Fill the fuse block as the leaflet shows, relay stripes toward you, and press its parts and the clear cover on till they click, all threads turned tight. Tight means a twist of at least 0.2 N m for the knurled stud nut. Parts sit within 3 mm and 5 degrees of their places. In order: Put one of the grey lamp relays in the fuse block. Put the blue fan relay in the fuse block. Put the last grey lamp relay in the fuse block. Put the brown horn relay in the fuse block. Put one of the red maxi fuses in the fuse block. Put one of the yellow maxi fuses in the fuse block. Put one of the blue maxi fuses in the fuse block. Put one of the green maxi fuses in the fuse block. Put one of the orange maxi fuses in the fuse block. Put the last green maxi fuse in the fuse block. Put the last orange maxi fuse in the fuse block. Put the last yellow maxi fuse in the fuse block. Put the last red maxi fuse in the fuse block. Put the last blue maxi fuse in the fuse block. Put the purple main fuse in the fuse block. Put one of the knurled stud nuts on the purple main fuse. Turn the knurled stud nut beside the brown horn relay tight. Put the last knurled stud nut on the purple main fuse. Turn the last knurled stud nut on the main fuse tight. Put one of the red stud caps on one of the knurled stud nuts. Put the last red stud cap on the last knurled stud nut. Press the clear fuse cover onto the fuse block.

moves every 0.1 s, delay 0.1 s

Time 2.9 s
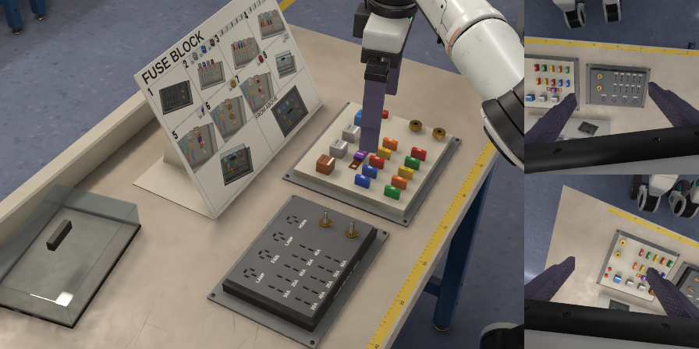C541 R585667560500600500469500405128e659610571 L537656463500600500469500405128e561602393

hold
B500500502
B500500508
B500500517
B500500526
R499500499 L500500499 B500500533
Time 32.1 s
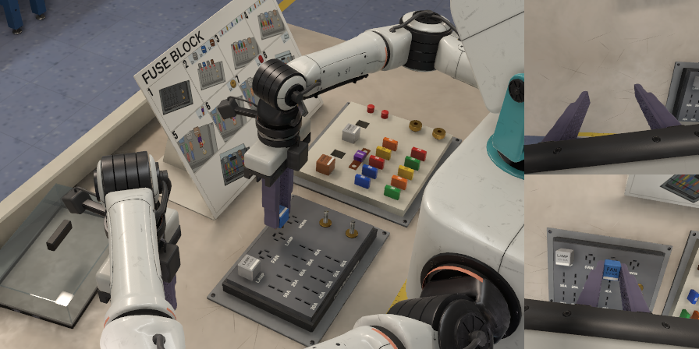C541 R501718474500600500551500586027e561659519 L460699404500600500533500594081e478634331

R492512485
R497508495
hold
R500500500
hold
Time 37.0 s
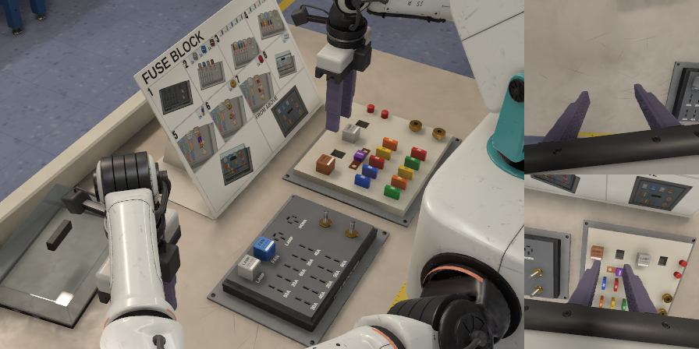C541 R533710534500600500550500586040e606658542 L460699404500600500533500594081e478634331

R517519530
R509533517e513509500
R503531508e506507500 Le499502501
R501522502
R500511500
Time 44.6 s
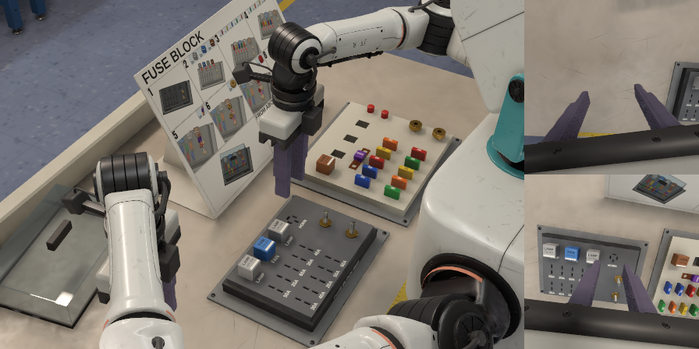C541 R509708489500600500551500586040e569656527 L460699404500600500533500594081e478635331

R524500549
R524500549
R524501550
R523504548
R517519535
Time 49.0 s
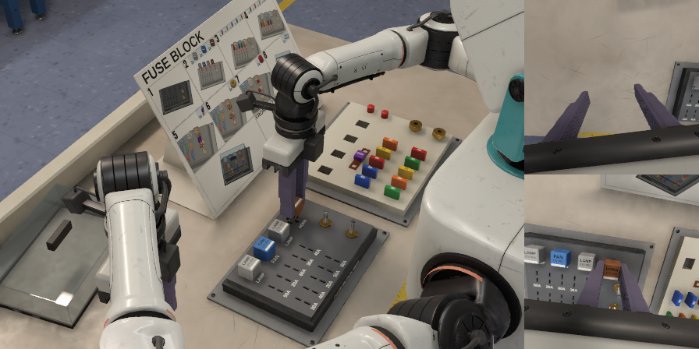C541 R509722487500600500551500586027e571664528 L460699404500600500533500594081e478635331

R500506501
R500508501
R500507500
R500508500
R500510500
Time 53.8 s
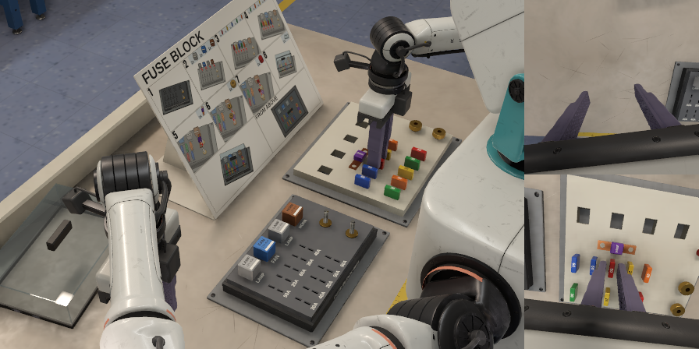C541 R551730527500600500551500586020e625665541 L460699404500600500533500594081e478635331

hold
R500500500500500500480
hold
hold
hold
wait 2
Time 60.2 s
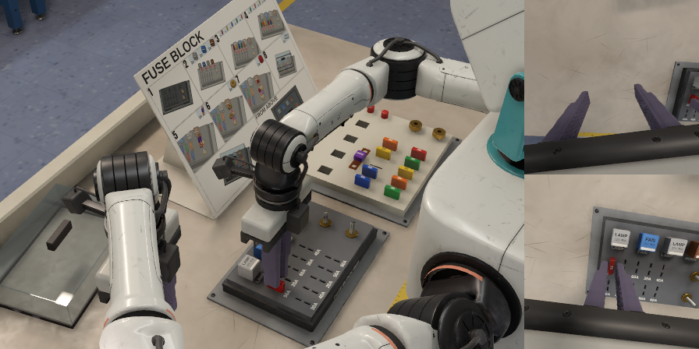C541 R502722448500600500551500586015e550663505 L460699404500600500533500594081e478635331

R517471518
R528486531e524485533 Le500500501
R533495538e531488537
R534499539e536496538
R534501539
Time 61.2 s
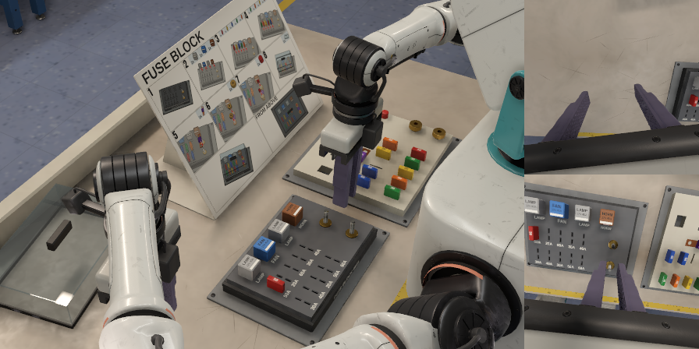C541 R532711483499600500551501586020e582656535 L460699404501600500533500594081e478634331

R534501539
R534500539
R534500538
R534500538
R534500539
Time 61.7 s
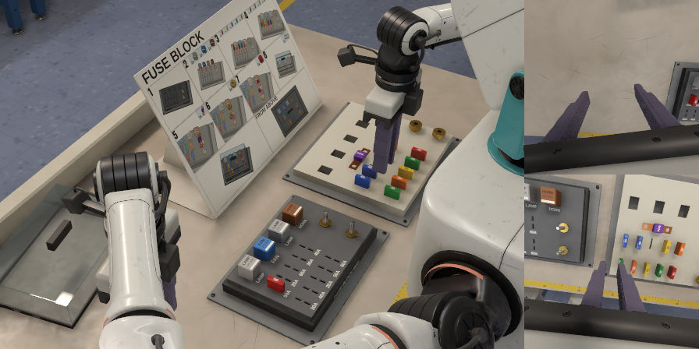C541 R551711504499600499551501586020e612657542 L460699404501600500533500594081e478634331

R532503537
R523517527
R514530516
R506530508
R502522502
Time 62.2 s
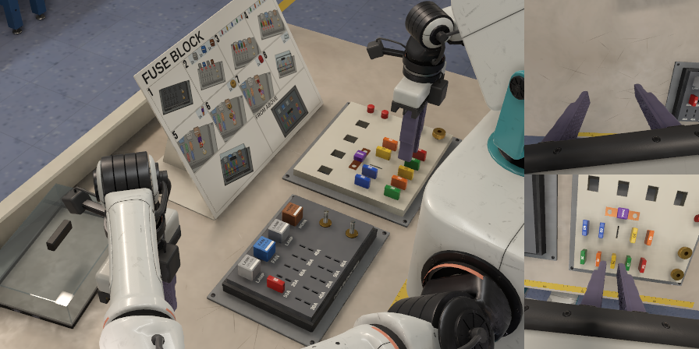C541 R564720519500600499551501586020e635659540 L460699404500600500533500594081e478634331

R500511500
hold
R500500500
hold
R500501500
R500507500
R500513500
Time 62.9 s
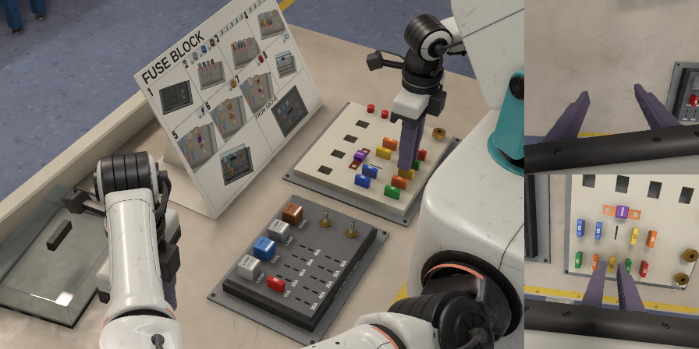C541 R564725519500600500551500586020e636661539 L460699404500600500533500594081e478634331

R500515500
R500515500
R500509500
hold
hold
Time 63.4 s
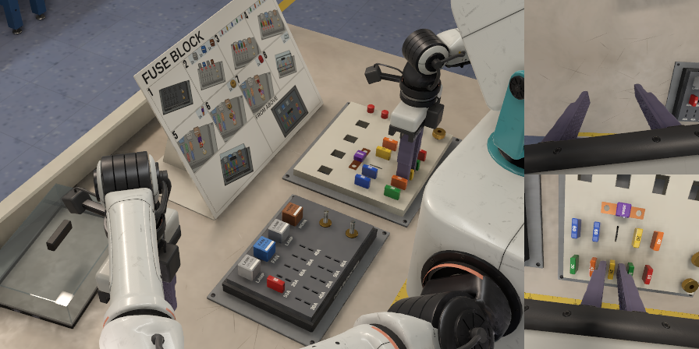C541 R564731519500600500551500586020e636663539 L460699404500600500533500594081e478634331

R500500500500500500480
hold
hold
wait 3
R500491500
R499481499
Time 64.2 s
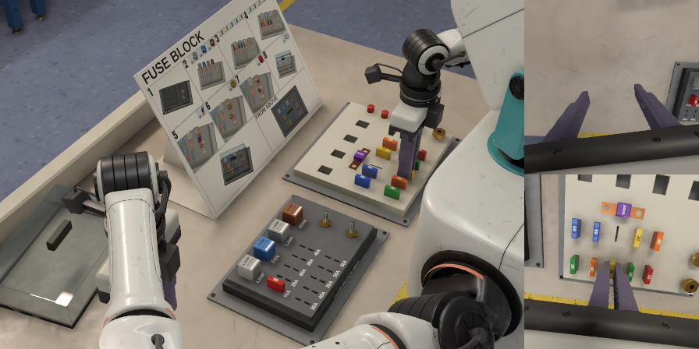C541 R564731519500600500551500586008e636663539 L460699404500600500533500594081e478634331

R493470492
R486464484e475490506
R477470474e461489508
R469480465e447493506
R465490461
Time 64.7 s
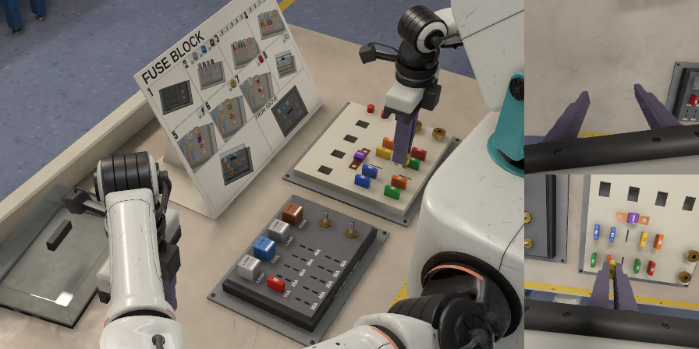C541 R558716512500600500551500586008e627659541 L460699404500600500533500594081e478635331

R463496460
R464500459
R464500459
R463500459
R463501459
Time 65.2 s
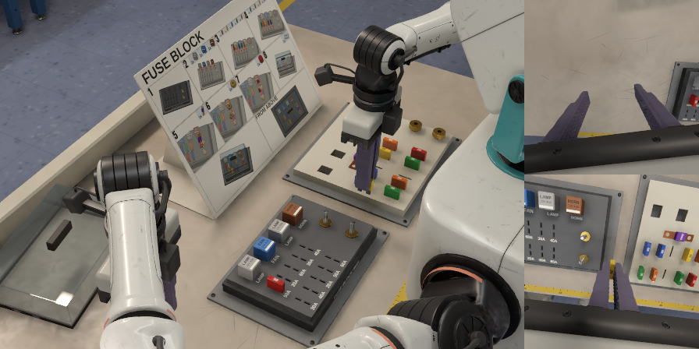C541 R536714488501600500551499586008e587658537 L460699404500600500533500594081e478635331

R464501460
R464500460
R463500460
R464503460
R466509462
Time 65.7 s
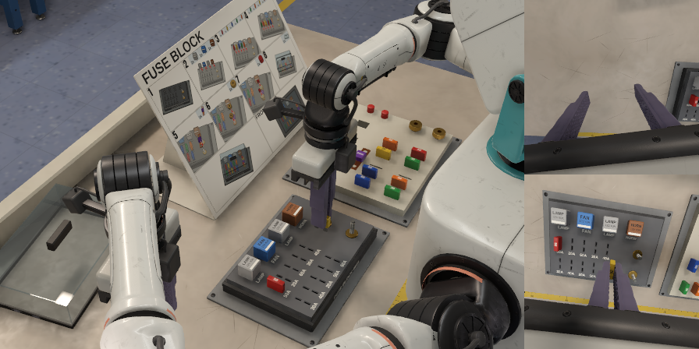C541 R518714468501600500551500586008e566657524 L460699404500600500533500594081e478635331

R469515466
R479518478
R490517490
R497511498
hold
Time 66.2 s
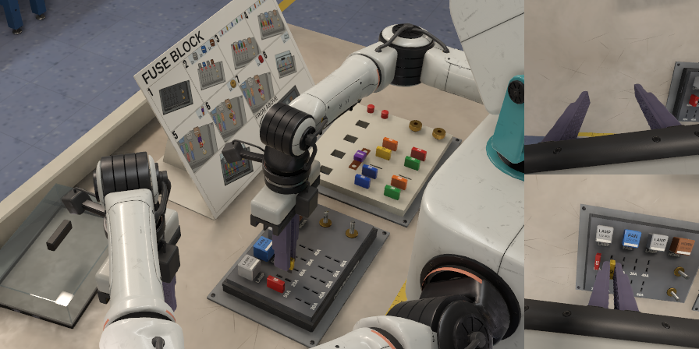C541 R505721453500600500551500586008e553660510 L460699404500600500533500594081e478635331

hold
R500500500
hold
R500503500
R500506500
R499507500
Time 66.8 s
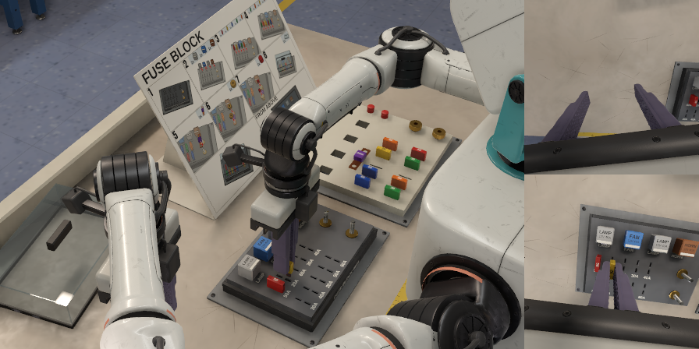C541 R505723453500600500551500586008e553661511 L460699404500600500533500594081e478635331

R499507500
R500508500
R500510499
R500512500
R500512500
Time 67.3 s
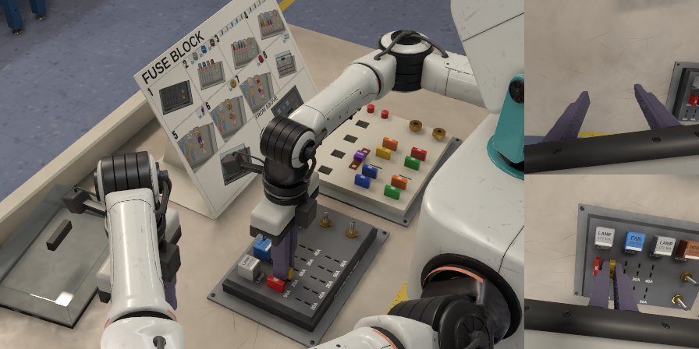C541 R505726453500600500551500586008e553663511 L460699404500600500533500594081e478635331

R500512500
hold
R500504500
R500499499
R500498499
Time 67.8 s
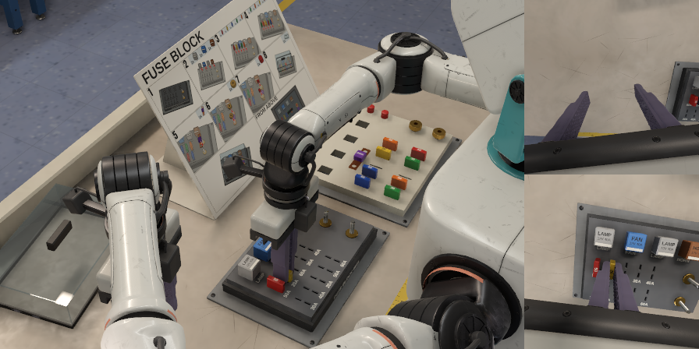C541 R505728453500600500551500586008e553663511 L460700404500600500533500594081e478635331

hold
hold
hold
R500498499500500500510
R500498499500500500507 L500500500
hold
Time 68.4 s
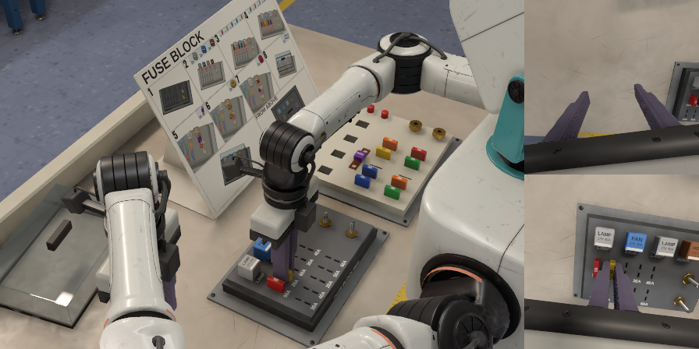C541 R505728453500600500551500586010e553663510 L460699404500600500533500594081e478635331

R501499501
R501499501
R500492501
R500483500
R501471502
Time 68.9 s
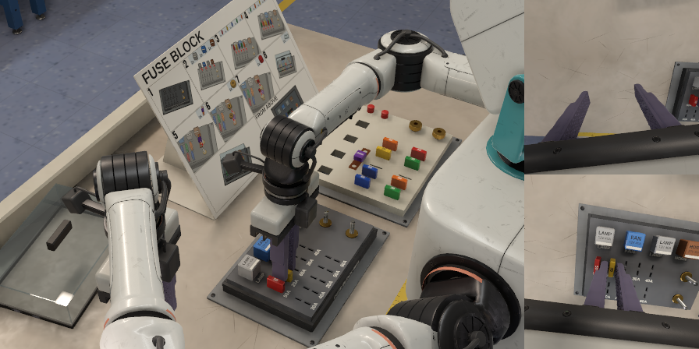C541 R505725453500600500551500586015e553662511 L460699404500600500533500594081e478635331

R504464506500500500505
R513472520
R522485534
R526494542
R527499543
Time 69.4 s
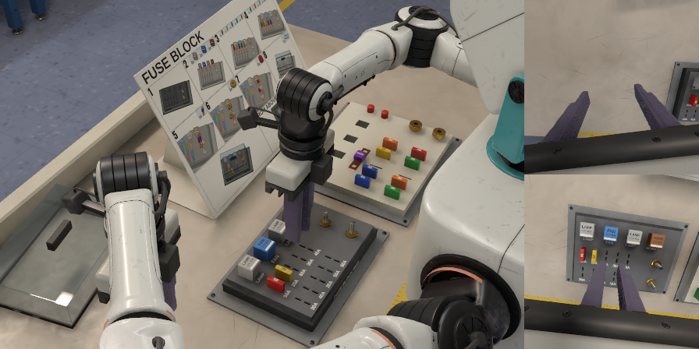C541 R513711466499600500551500586020e563656522 L460699404501600500533500594081e478635331

R527501543
R527501543
R527500543
R528500542
R528500542
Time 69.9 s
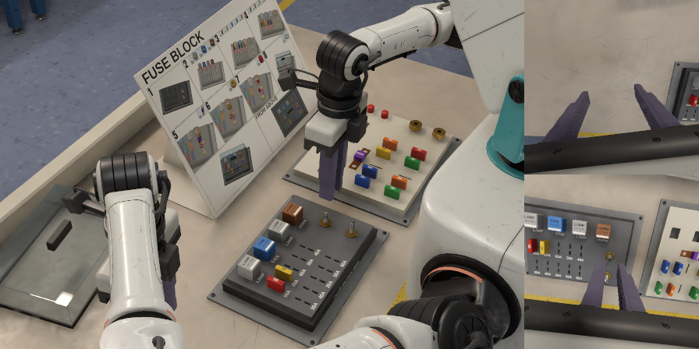C541 R526711487499600500551501586020e581657534 L460699404501600500533500594081e478635331

R527500543
R526500543
R526503540
R519518530
R511531518e522510502
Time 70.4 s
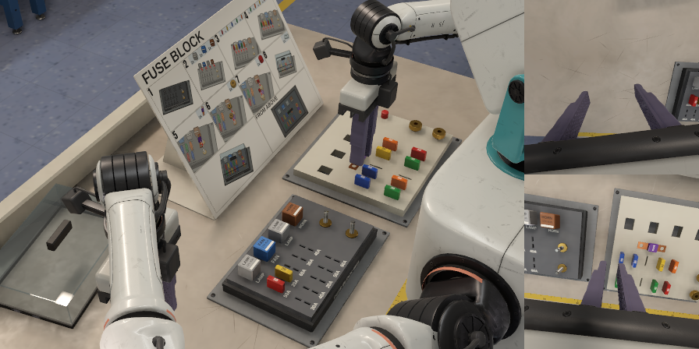C541 R541713510499600500551501586020e606659542 L460699404500600500533500594081e478635331

R504531507e509509500
R501521502e504507500
R500511500e501504500
hold
hold
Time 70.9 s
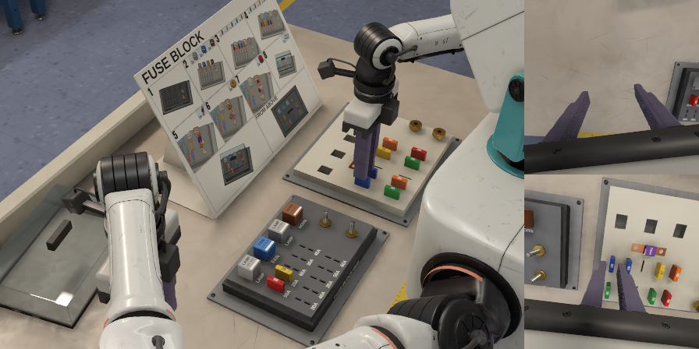C541 R543725513500600500551500586020e612663542 L460699404500600500533500594081e478635331

hold
R500507500
R500513500
R500516500
R500515500
R500509500
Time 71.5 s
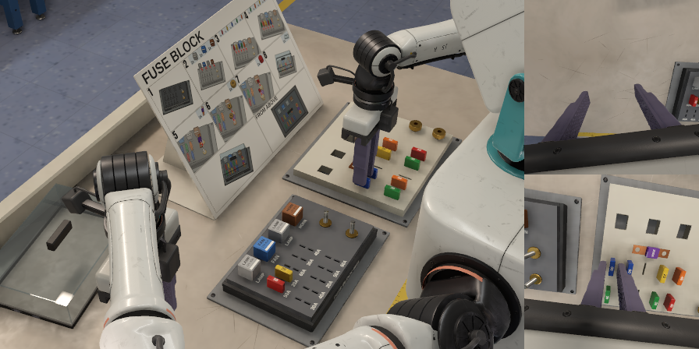C541 R543729513500600500551500586020e612665542 L460699404500600500533500594081e478635331

hold
hold
R500500500500500500480
hold
hold
hold
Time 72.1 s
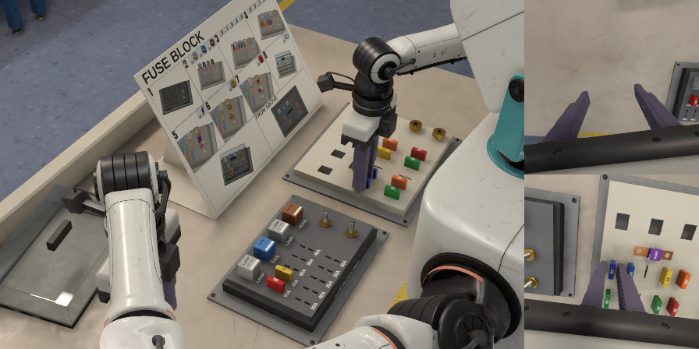C541 R543731513500600500551500586009e612666542 L460699404500600500533500594081e478635331

hold
hold
R500491500
R499481499
R494469492
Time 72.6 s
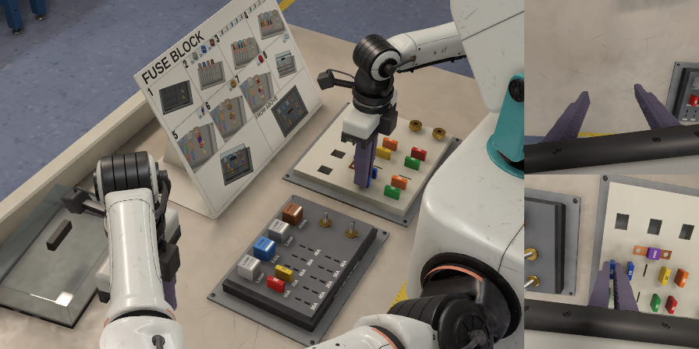C541 R543729513500600500551500586008e612665542 L460699404500600500533500594081e478635331

R489464483
R481470470
R475481460
R472490456e451492488
R471496455
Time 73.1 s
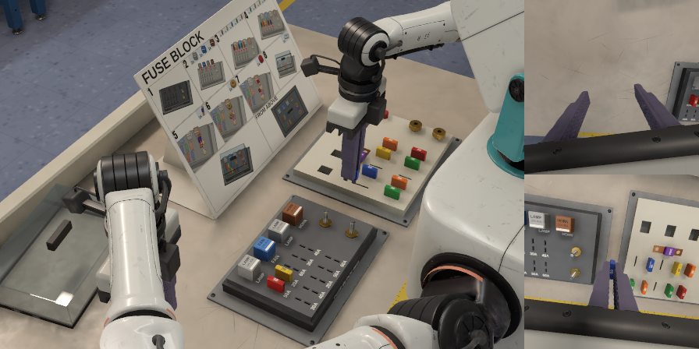C541 R533714498500600500551499586008e597660540 L460699404500600500533500594081e478635331

R471499454
R471501454
R470502454
R471503455
R473509457
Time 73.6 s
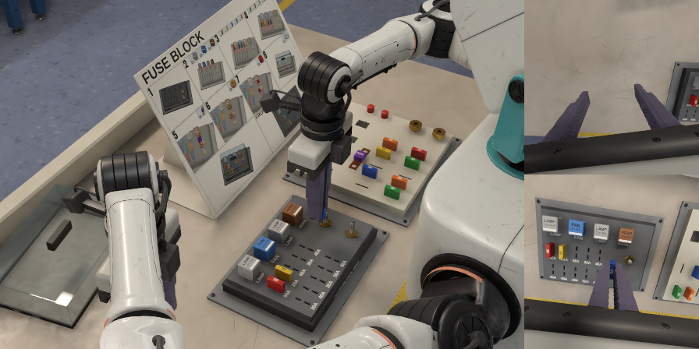C541 R517714473501600500551499586008e571658528 L460699404500600500533500594081e478635331

R476515462
R484518475
R492517488
R497511496
hold
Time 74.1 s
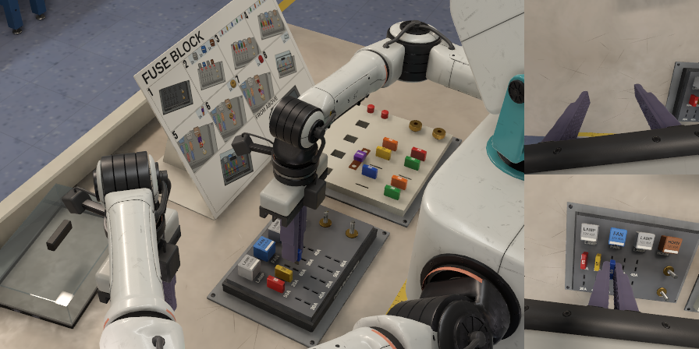C541 R508722459500600500551500586008e557661515 L460699404500600500533500594081e478635331

hold
hold
R500503501
R500505501
R500507501
R500507500
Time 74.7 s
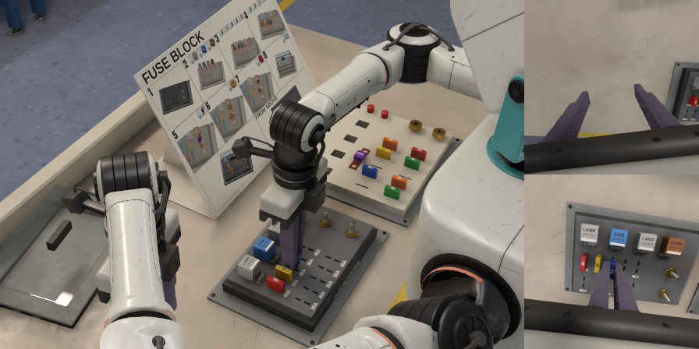C541 R508723459500600500551500586008e557662515 L460699404500600500533500594081e478635331

R500509500
R500510500
R500511500
R500512500
R501512500
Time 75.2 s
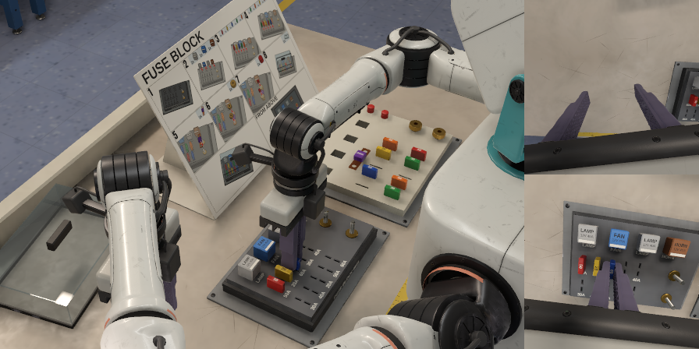C541 R508727459500600500551500586008e557664515 L460699404500600500533500594081e478635331

hold
R501504500
R501499500
R501498500
hold
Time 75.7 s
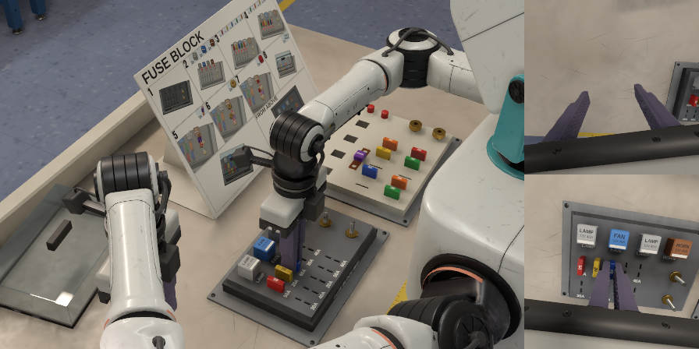C541 R508728459500600500551500586008e557664516 L460700404500600500533500594081e478635331

hold
hold
R501498500500500500510
R501498500500500500507
hold
R500498500
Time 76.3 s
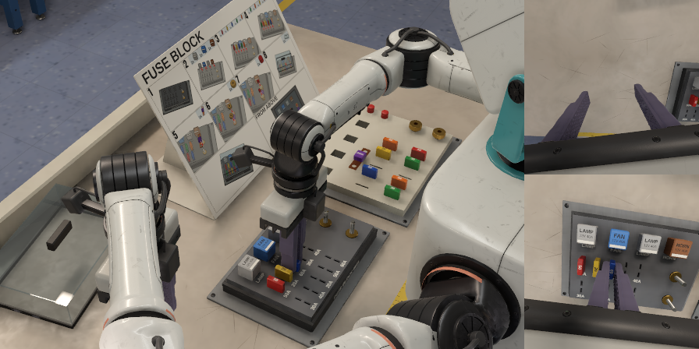C541 R508727459500600500551500586018e558664516 L460699404500600500533500594081e478635331

R499498500
R499492500
R501483500500500500505
R504470503
R509463509
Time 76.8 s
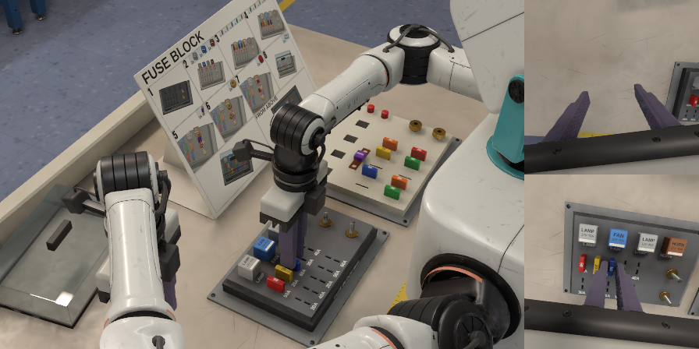C541 R508723459500600500551500586015e557662516 L460699404500600500533500594081e478635331

R521474521
R533490532
R538499537
R538501537
R538501537
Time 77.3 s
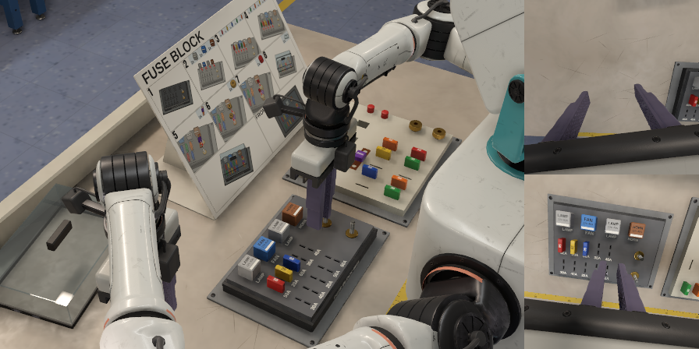C541 R521713471499600500551501586020e570657528 L460699404501600500533500594081e478635331

R538500538
R538500538
R538501537
R538501537
R537503536
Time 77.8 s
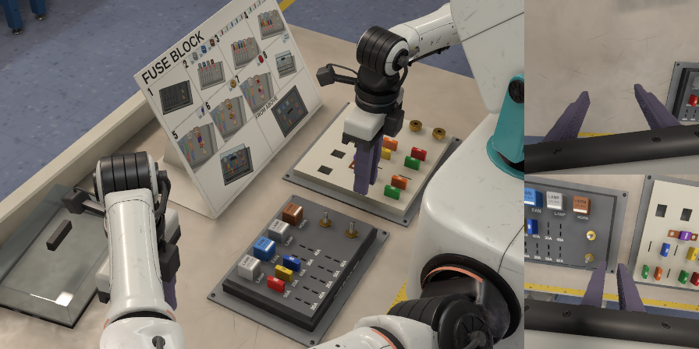C541 R542713492499600500551501586020e599659540 L460699404501600500533500594081e478635331

R530514529
R521526520
R510527510
R503521503
R500511501
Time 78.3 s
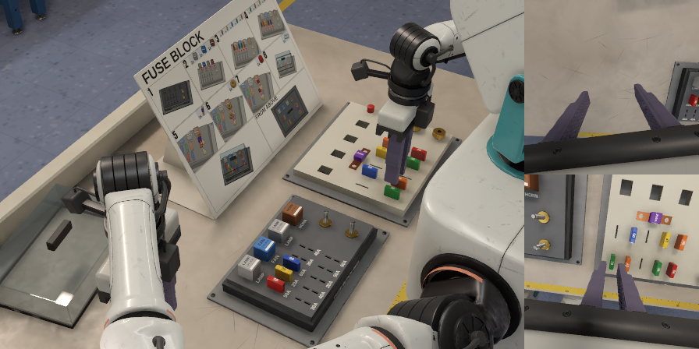C541 R556721505500600499551501586020e621663542 L460699404500600500533500594081e478635331

hold
hold
hold
R499507500e500500500
R499514499e500501500
R500516500
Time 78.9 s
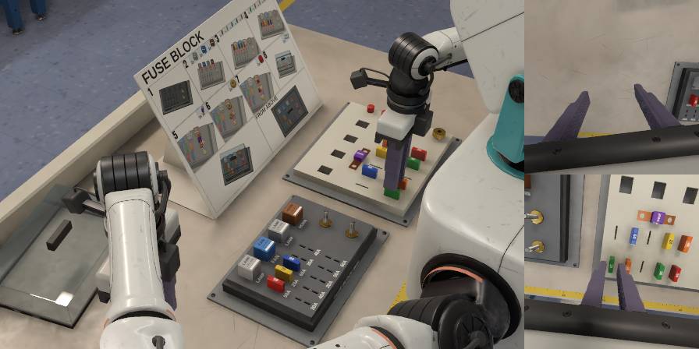C541 R556725505500600500551500586020e621664542 L460699404500600500533500594081e478635331

R500514500
R500509500
hold
hold
R500499500500500500480
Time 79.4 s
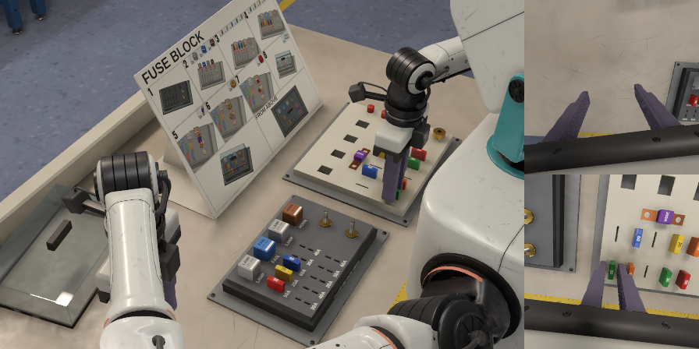C541 R555731505500600500551500586020e621666542 L460699404500600500533500594081e478635331

hold
R500500500
hold
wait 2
R500492500
R499482499
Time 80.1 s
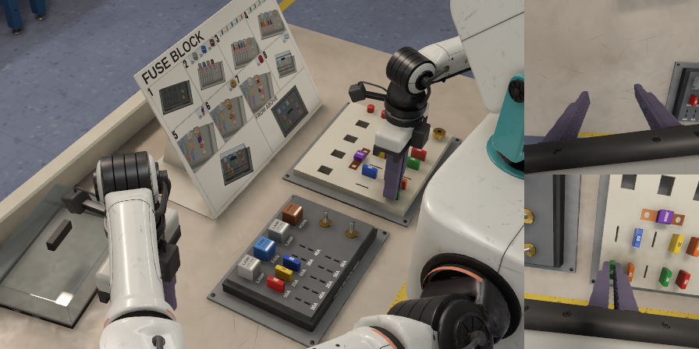C541 R556731505500600500551500586008e621665542 L460699404500600500533500594081e478635331

R494471494
R488465488
R477470479
R468479471
R463489466
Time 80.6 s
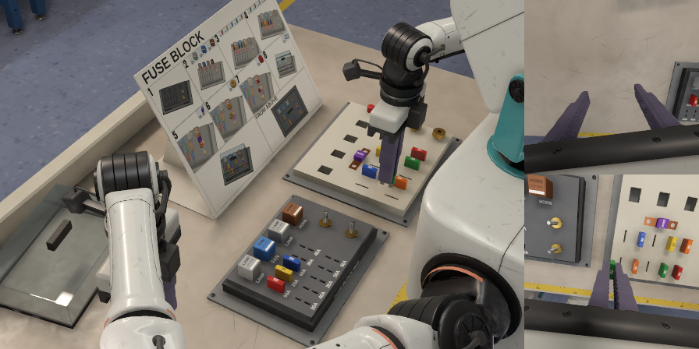C541 R550717500500600500551500586008e611661542 L460699404500600500533500594081e478635331

R462496464
R462499465
R462500465e452495480
R462502465
R462504465
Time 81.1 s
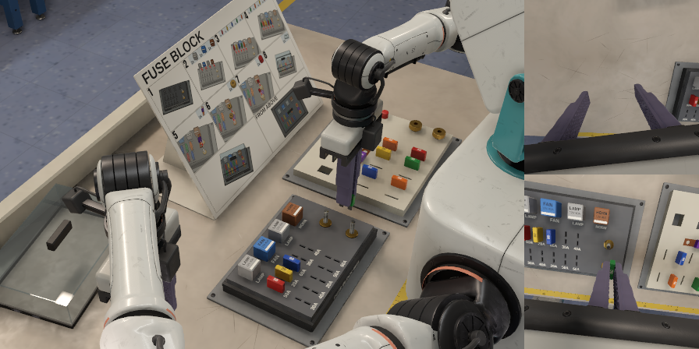C541 R529714481501600500551500586008e581659534 L460699404500600500533500594081e478635331

R464510467
R468515471
R479518482
R490517492
R497511498
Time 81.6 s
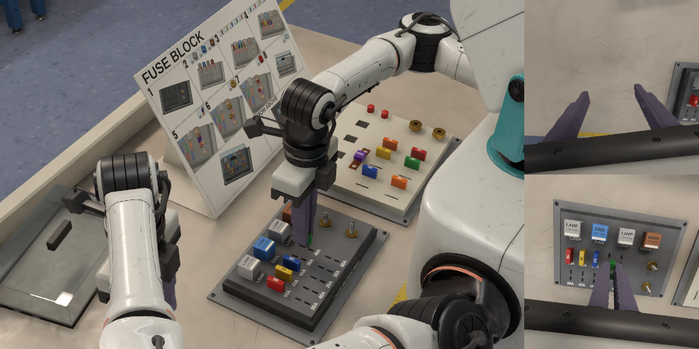C541 R512719465501600500551499586008e562661520 L460699404500600500533500594081e478635331

hold
hold
hold
R500502501
R500505501
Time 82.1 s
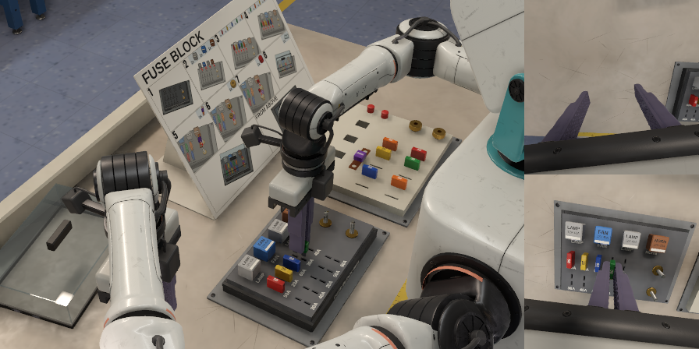C541 R511722464500600500551500586008e562662520 L460699404500600500533500594081e478635331

R500507500
R500507500
R500509500
R500511500
R500512500
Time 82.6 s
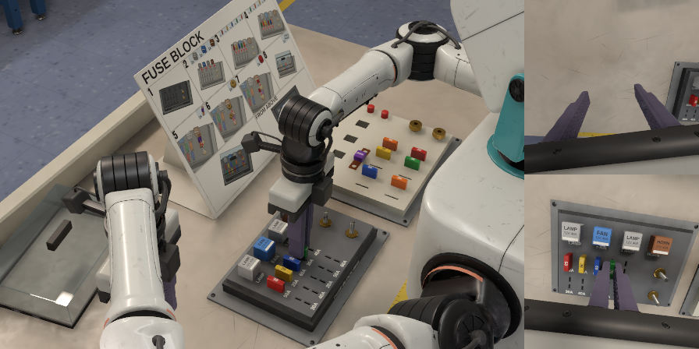C541 R511726464500600500551500586008e562664520 L460699404500600500533500594081e478635331

R500512500
R500512500
hold
R500503500
R500499500
R500498500
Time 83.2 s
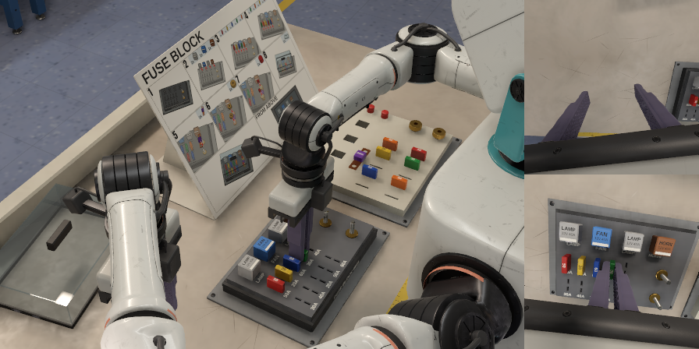C541 R511728464500600500551500586008e562665520 L460699404500600500533500594081e478635331

hold
hold
hold
R500498500500500500510
R500498500500500500507
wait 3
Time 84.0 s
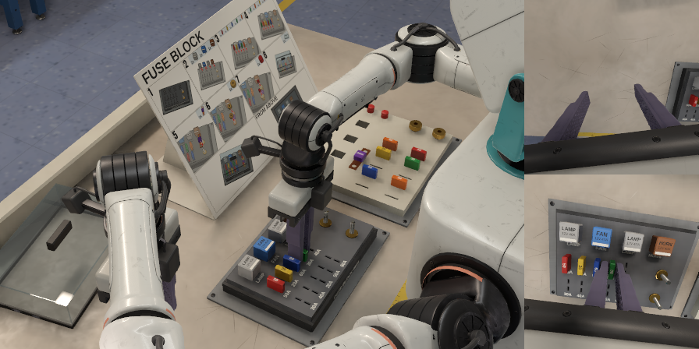C541 R511727464500600500551500586015e562665520 L460699404500600500533500594081e478635331

hold
R500499500
R500492500
R500484500
R502471501
R505463504500500500505
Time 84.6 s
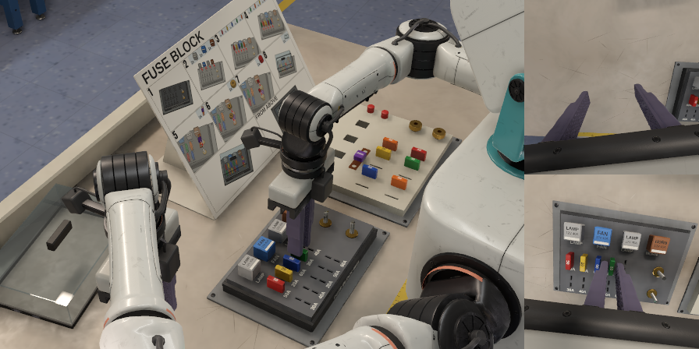C541 R511722464500600500551500586015e562663520 L460699404500600500533500594081e478635331

R515469514
R526481526
R533491534e538485528
R535498535e542487527
R536500535
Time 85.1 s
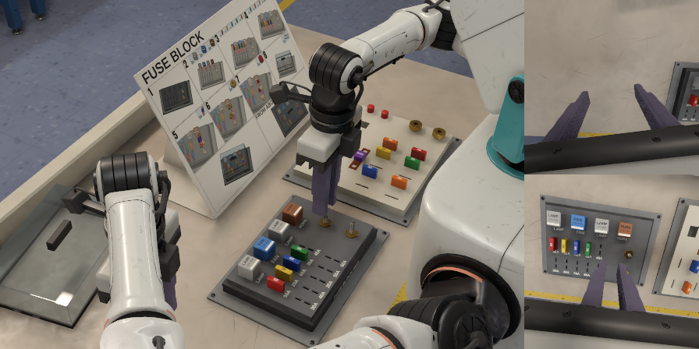C541 R523710477499600500551501586020e573654529 L460700404501600500533500594081e478635331

R536500535
R537501536
R536501535
R536500535
R536500535
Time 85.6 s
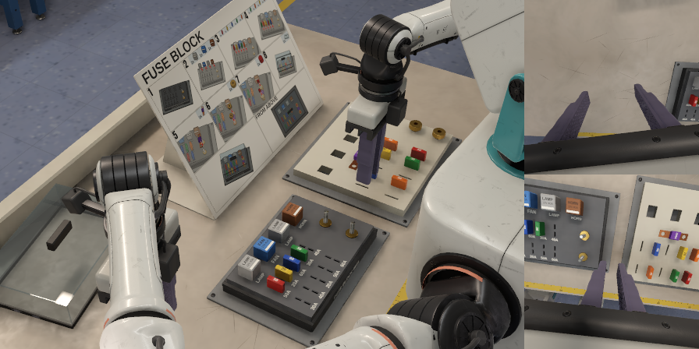C541 R543710496499600499551501586020e600655541 L460699404501600500533500594081e478635331

R536501535
R533506533
R523521523
R512534512
R504532505
